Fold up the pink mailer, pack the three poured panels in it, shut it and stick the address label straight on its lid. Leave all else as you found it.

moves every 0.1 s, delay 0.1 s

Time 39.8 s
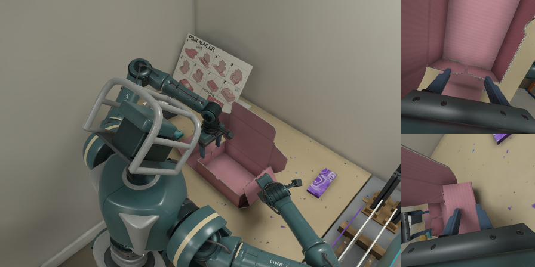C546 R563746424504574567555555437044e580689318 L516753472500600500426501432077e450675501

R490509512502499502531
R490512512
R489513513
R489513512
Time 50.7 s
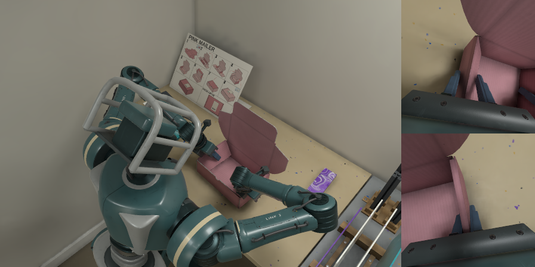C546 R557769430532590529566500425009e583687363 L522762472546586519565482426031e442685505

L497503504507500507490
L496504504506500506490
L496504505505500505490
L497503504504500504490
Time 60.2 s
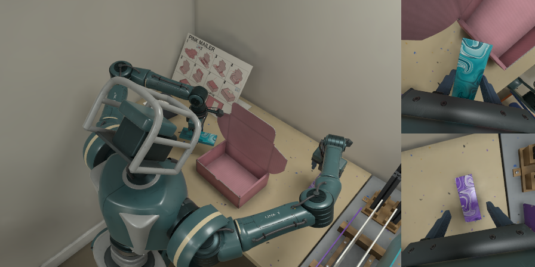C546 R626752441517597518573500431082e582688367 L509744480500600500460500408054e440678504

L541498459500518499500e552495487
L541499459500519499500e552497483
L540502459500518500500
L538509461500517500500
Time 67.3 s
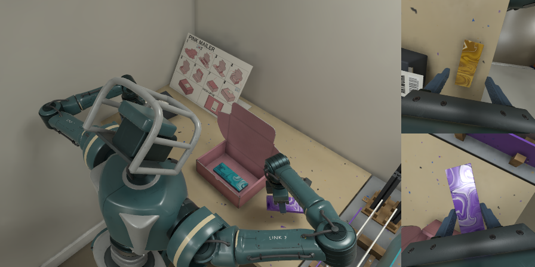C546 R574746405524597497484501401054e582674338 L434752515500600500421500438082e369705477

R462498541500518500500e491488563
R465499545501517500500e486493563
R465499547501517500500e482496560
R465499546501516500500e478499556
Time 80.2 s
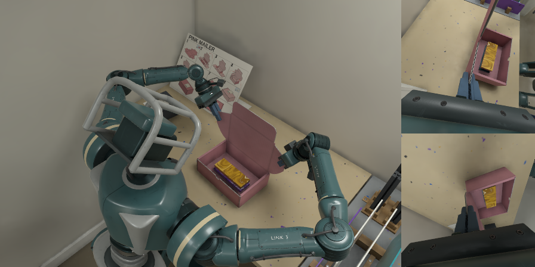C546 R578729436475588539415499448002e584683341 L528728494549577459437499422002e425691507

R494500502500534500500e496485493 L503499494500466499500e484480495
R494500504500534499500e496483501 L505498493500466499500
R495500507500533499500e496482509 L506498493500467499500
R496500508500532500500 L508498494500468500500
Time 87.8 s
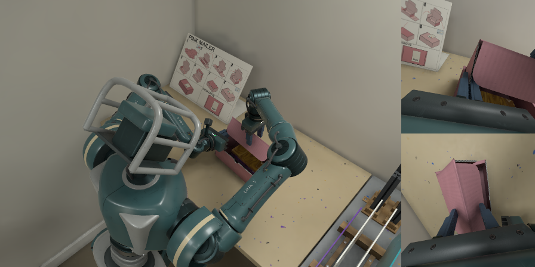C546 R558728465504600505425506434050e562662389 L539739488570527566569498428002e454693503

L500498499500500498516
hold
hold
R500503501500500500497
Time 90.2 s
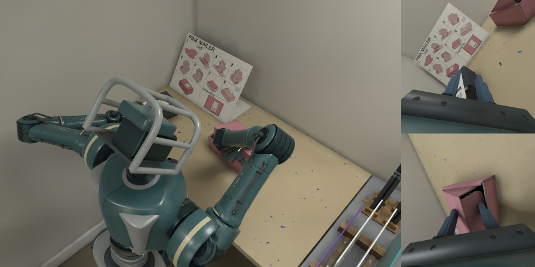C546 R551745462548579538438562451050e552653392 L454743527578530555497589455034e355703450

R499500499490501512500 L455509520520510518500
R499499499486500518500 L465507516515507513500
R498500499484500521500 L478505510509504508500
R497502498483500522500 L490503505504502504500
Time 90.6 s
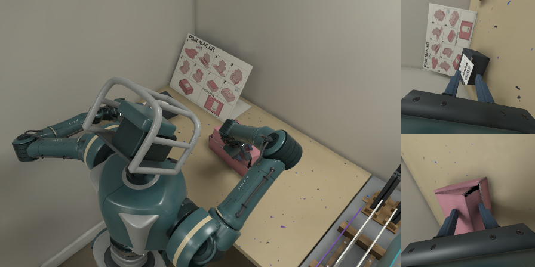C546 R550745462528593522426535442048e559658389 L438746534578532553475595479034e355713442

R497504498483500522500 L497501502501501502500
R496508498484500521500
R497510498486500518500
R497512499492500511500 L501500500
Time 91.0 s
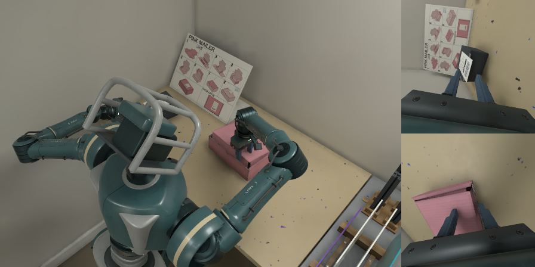C546 R549747461499600499421498439048e564670392 L438746534578533553473594481034e355713442

R498514499497500505503
R499513500
R500511501
R500507501
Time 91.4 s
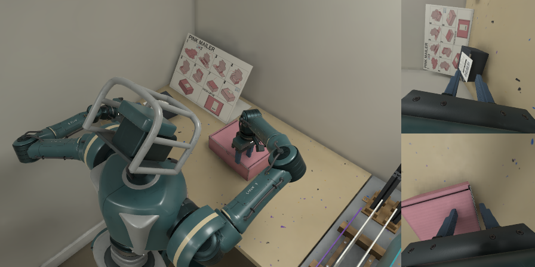C546 R549752460494600496421493439051e565674393 L438746534578533553473594481034e355713442

R500504501
hold
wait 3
L501500502
hold
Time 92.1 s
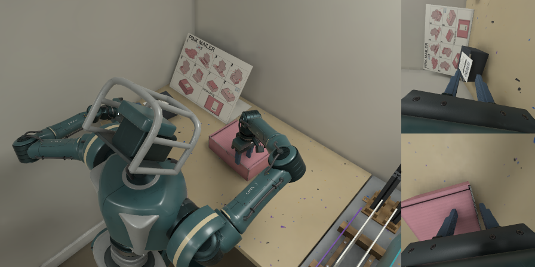C546 R549753461495600497421494439050e565674393 L438746534578533553473594481034e355713442

hold
hold
L503504504502500498496
L507508509503500495500
L513512515505500492500
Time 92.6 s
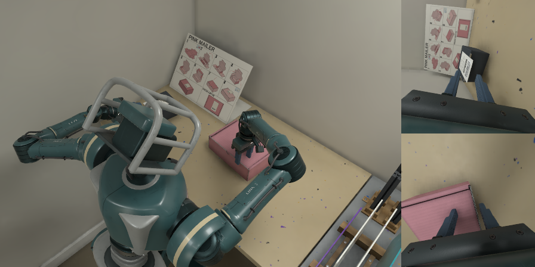C546 R549753461495600497421494439051e565674393 L439747536579530554475595482030e357718443

L517514518506500491492
L519510516505500493500
L517505513502500496500
L512501509501500499500
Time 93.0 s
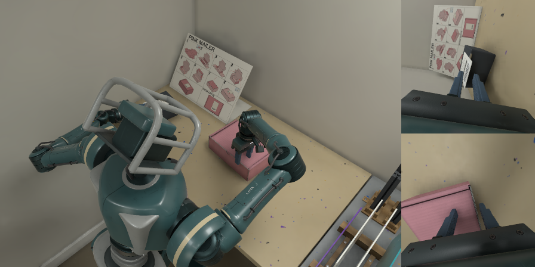C546 R549753461495600497421494439050e565674393 L445751543581517556487599490022e364733448

L507500506
L504500503500500500500
hold
hold
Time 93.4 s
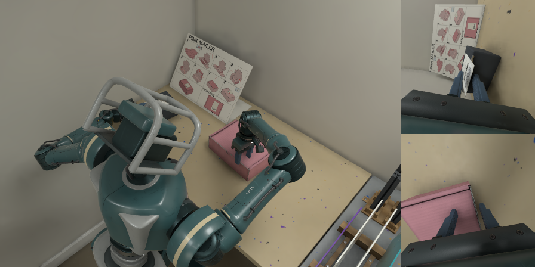C546 R549753461495600497421494439050e565674393 L448751545582516556487599490022e364733450

L500501500500500500478
hold
hold
hold
hold
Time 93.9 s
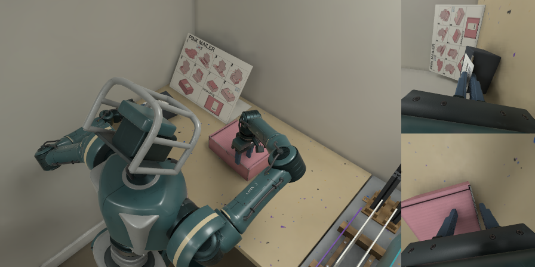C546 R549753461495600497421494439050e565674393 L448751545582516556487599490004e364733450

hold
hold
hold
R500494500 L499500500
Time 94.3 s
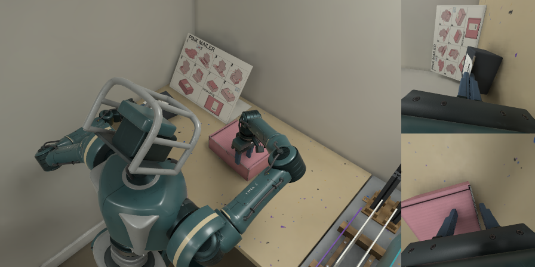C546 R549753461495600497421494439051e565674393 L448750545582515556488599492000e365734449

R501484500499501501479 L498494499
R508474498499512500500 L496483498
R515472495500525499500e500481489 L493474497
R520480493500532499500e501482487 L494470497
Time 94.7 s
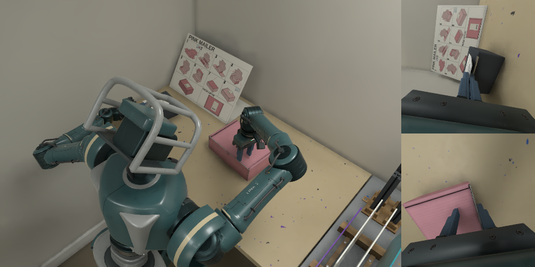C546 R551745460495600496414494449033e565669390 L447745544581516556487599490000e361728449

R521489493500534499500 L495472498
R522492494500535498500 L496479498e495489497
R521493493500536498500 L498487498
R522493493500536498500 L499494500
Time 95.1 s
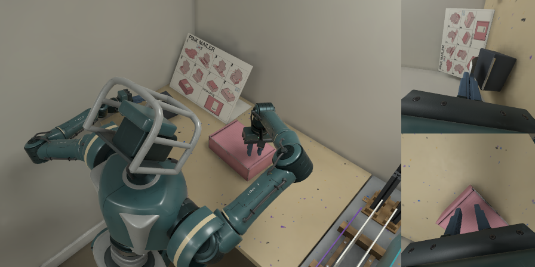C546 R559740457495600498400495493030e565665387 L445735543582516555487599490000e359722449

R522493493500535498500
R522492494500535498500 L500500500
R522492493501535498500e506499490
R522493493501535498500e506500490
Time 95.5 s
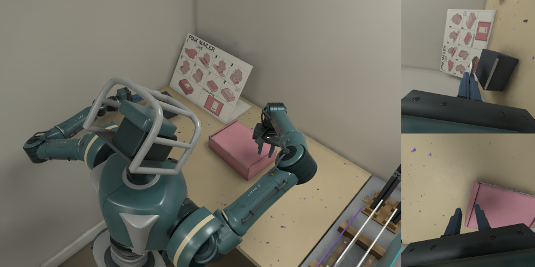C546 R570736454498600500415498552030e567662381 L445734543582516555487599490000e359721448

R520494493500533499500e506503492
R515495495500526499500e505503495
R510497497500517499500
R505498498500508499500
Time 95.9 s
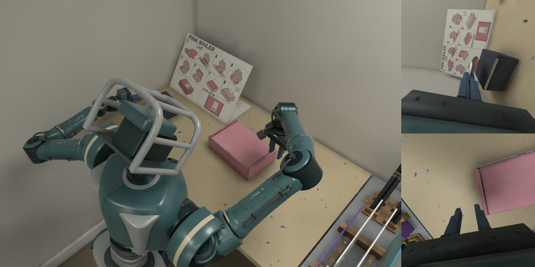C546 R578734451500600501445499584030e569662379 L445734543582516555487599490000e359721448

hold
R500500500500500500500
hold
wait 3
L499500499
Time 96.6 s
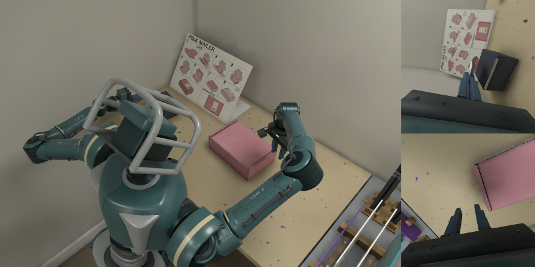C546 R578734451500600501449500586030e569662378 L445734543582516555487599490000e359721448

hold
hold
hold
B501498504
B504491515
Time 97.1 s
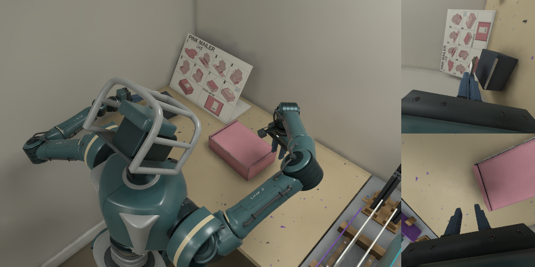C546 R578734451500600501449500586030e569662378 L445734543582516555487599490000e359721448

B508483529
B511477539
B511477540
B509481533
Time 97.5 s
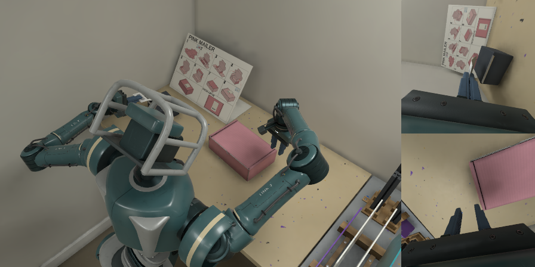C546 R579734457500600501442500582030e575662384 L439734538577516562488599489000e360721437

B505489519
hold
hold
hold
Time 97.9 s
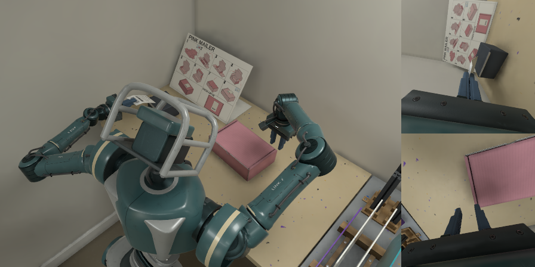C546 R580734463500600501437500578030e580662390 L434734534573516566489599488000e362721429

hold
hold
hold
hold
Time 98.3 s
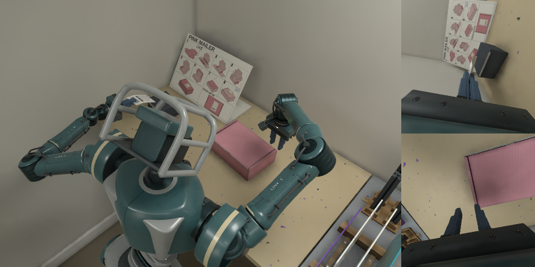C546 R579734462500600501437500578030e580662389 L434734535573516566489599488000e362721429

L508500496
L518500491
L531500484
L541500479500501500500
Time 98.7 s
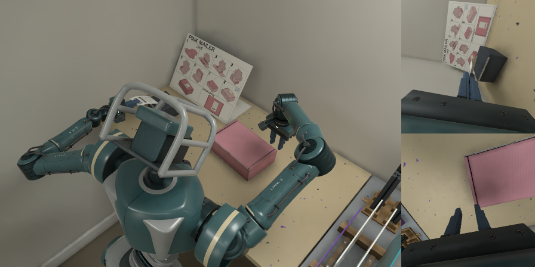C546 R579734462500600501437500578030e580662389 L442734530573516566489599488000e361718430

L547500476501501500500
L549499476501501500500
L550499479
L551499482500501500500
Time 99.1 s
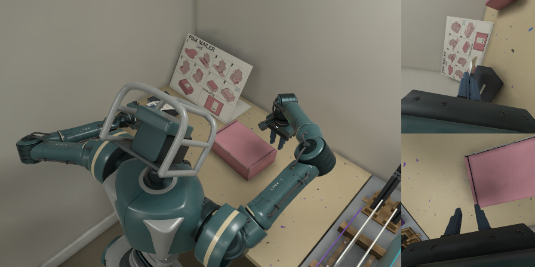C546 R579734462500600501437500578030e580662389 L463734520574516565489599488000e362706443

L552499484
L552498486500501500500
L552499486
L552499483
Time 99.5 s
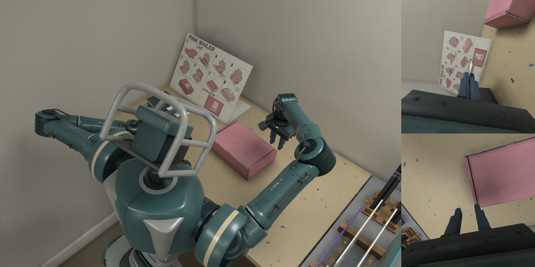C546 R579734462500600501437500578030e580662389 L486734513575517564488599488000e374700468

L551500480500501500500
L550500478
L548501475e564497543
L547502472e569500536
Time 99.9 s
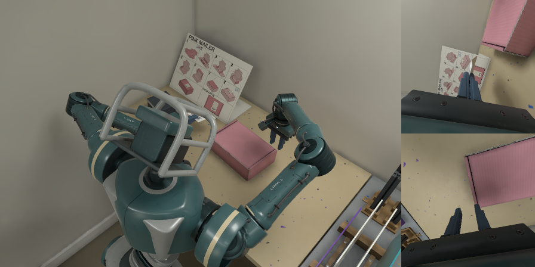C546 R579734463500600501437500578030e580662389 L506735504575517564487599488000e391699485

L545502469500501500500e568503527
L544503467e569507519
L542503466e568510512
L542504465500501500500e568511504
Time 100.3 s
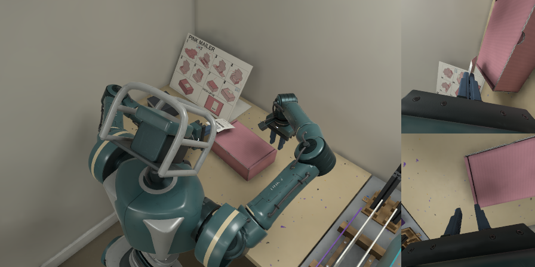C546 R579734463500600501437500578030e580662390 L527736487576517563487598489000e430702498

L543504469e563511498
L543503474e557510493
L534501481500501500500e541507492
L522500488e524504494
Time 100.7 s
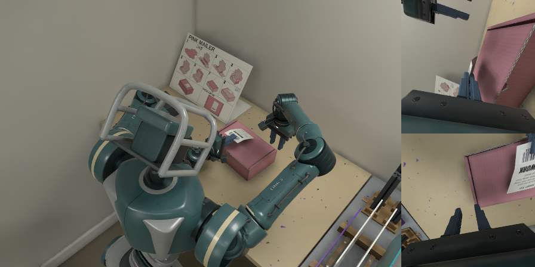C546 R579734462500600501437500578030e580662389 L545737476576517562486598489000e454706496

L510500495e511501497
hold
L500500500
hold
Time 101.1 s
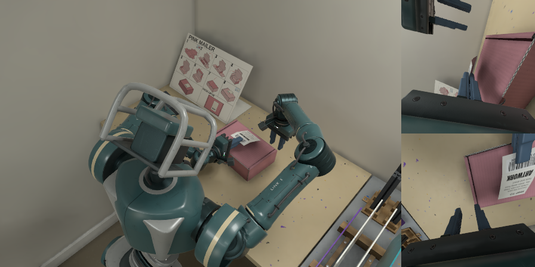C546 R579734463500600501437500578030e580662389 L547738474577517562486598489000e457706495

R499500501 L500501500
R496502506 L502504500500499500500
R491504513 L503508499
R484507524 L502512498
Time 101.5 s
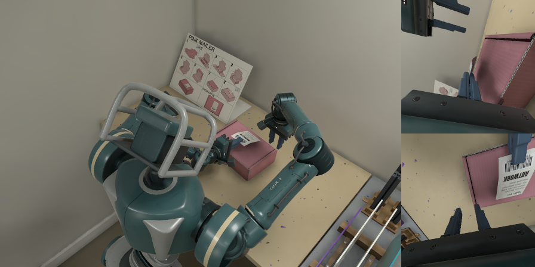C546 R578734465500600501437500578030e578663392 L548739474576517563487598489000e458708494

R477510533 L499515498
R473512538 L497517498
R473514539 L497516498
R478522533 L498512498
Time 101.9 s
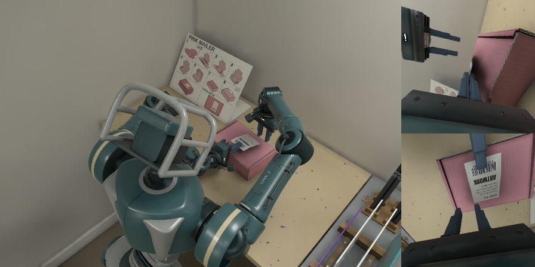C546 R567740481500600500437500578030e567672408 L547746473576517563487598489000e459712493

R484529524 L498507498e502501499
R492528513 L499504499
R497523504
R500514501
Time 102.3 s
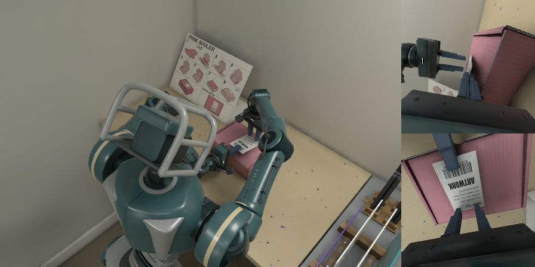C546 R562751488500600500437500578030e562681415 L547748473576517563487598489000e459713493

R501507500
hold
hold
R501502500 L500498500500500500512
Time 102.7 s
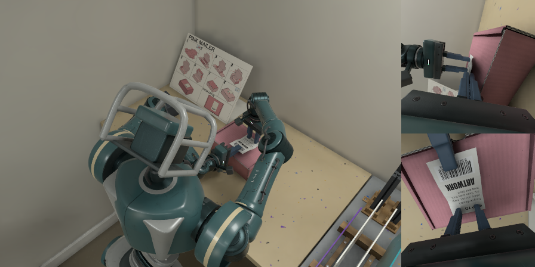C546 R563753488500600500437500578030e562682415 L547748473576517563487598489000e459713493

R501503500 L500497500
hold
L499499499
L494499496
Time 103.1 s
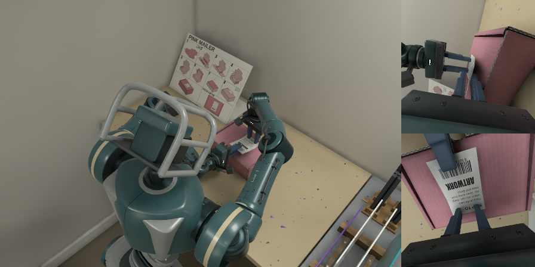C546 R563753488500600501437500578030e562682415 L547747472576517563487598489012e459713493

L490499492
L488501490
L489502491
L493505495
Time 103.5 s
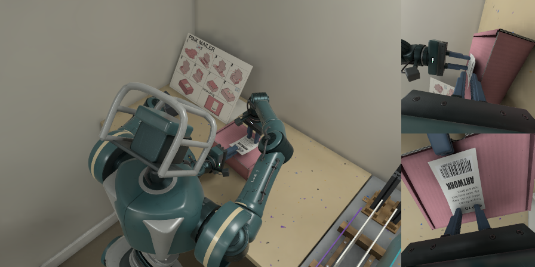C546 R563753488500600501437500578030e562682415 L542747468576517563487598489012e458714493

L498507498
R499503498
R496503495 L501502500
R490503491
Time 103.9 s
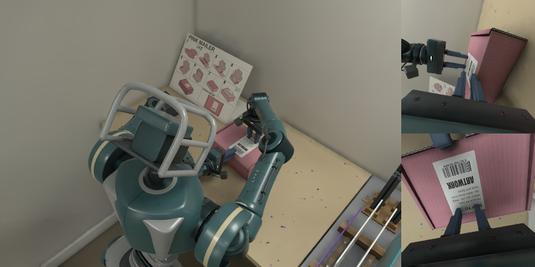C546 R562753488501600501437500578030e562682414 L541749468576517563487599489012e458716493

R486504488
R484504487
R484504487
R484504487
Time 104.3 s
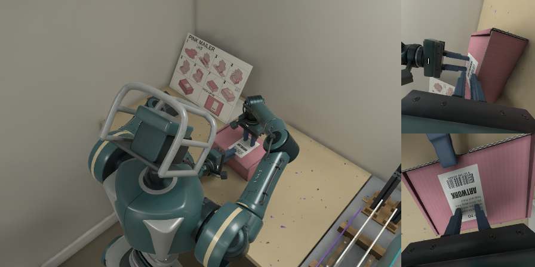C546 R557753483501600501437499578030e565677412 L541749468576517563487599489012e458716493

R484504486e501490496
R485505486e500490497
R484505487
R484505487
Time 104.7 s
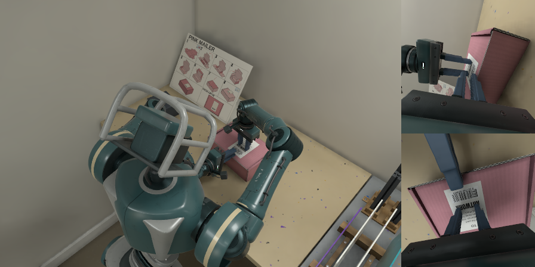C546 R550753477501600501437499578030e565671409 L541749468576517563487599489012e458716493

R485505487
R487505490
R491505493 L500501501
R494505496
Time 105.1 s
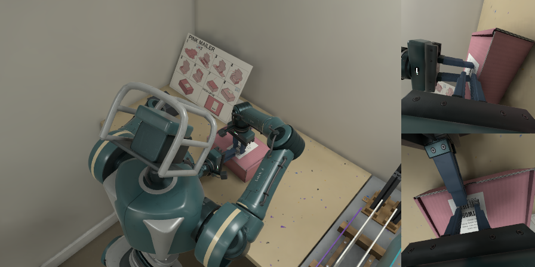C546 R545753474501600501438499578030e565668408 L541749468576517563487599489012e458716493

hold
hold
hold
R499496499 L499493501500499500508
R502485499499499501530 L496484502500499500528e498490503
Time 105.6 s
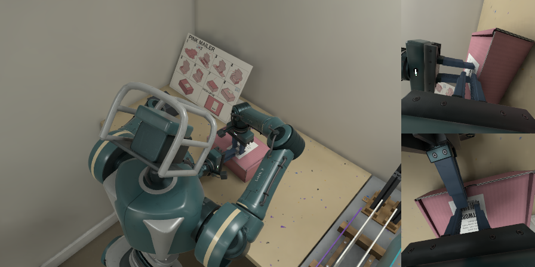C546 R545753473501600501437500578030e565668408 L541749468576517563487599489013e458715493

R514472494 L490474508e488479508
R525466483 L484468515
R532471472499500500500 L478471525
R536478465 L474478533
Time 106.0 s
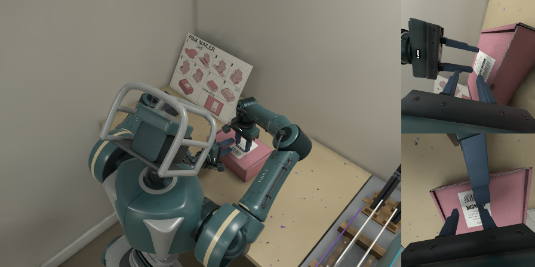C546 R552741468500600501437499577053e572661398 L536737473576517563487599489040e447705497

R537481463 L472482537e439477505
R536482465e514493477 L474483534e443479499
R527487473e513491469 L481487525500500500500
R517491482 L488492516
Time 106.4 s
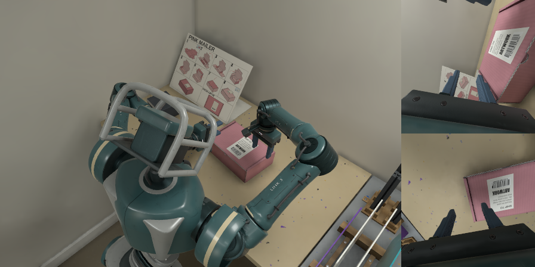C546 R567733453500600500437500577059e581656381 L525729488576517563487599489040e423697497

R509496491 L494496509
R503500497
hold
hold
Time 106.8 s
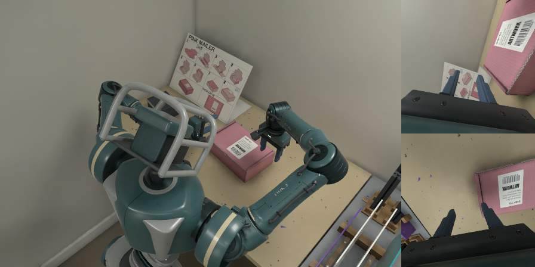C546 R570732449500600500437500577059e582655378 L522728491576517563487598489040e420696497

R492502506500501500471
R483505513
R470509522
R460511529
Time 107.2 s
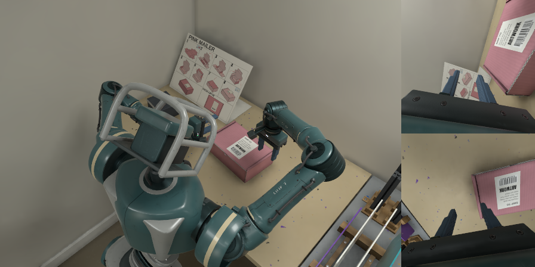C546 R567733451500600500437500578051e580655382 L522728491576517563487598489040e420696497

R455513532
R455515531501501500500
R462525526
R472534520
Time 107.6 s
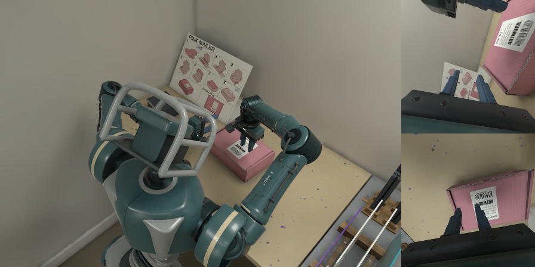C546 R546739466500600500438500578030e568661402 L522728491576517563487598489040e420696497

R486533511
R496526503
R501517500
R501509500
